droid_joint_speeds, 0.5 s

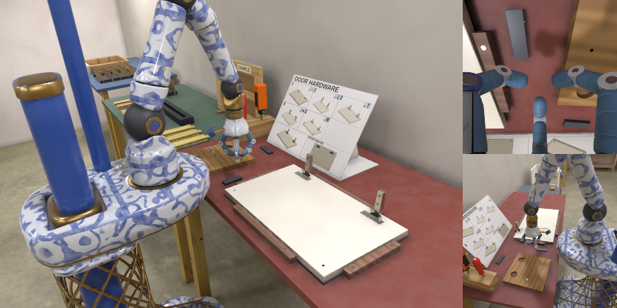R joints -9 20 3 136 -3 24 -44, 370 64 67, 0 0 -100, 52 85 0, 32, tips 0 -24 132, 21 12 133, -21 12 132. Torso joints 586. Base. Camera -160 -903 610, 42 80 -43, 87 -49 -8

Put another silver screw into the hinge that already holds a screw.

[-0.60, 0.16, 0.02, -0.13, -0.04, -0.03, 0.61, 0.78, 0.000, 0.000, 0.000, 0.000, 0.000, 0.000, 0.000, 0.000, 0.000, 0.000, 0.000, 0.000, 0.000]
